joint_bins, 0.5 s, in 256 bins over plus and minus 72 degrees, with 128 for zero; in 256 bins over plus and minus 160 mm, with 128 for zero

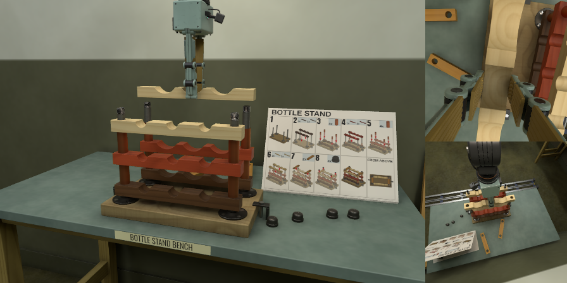R joints 8 39 97 0 44 81, 825 -112 343, 0 1 -100, -100 -1 0, 40. Torso joints 238. Base. Camera -90 -447 412, 93 28 -23, 29 -96 0

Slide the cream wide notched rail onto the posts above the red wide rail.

128 130 129 128 125 129 42 128 128 128 128
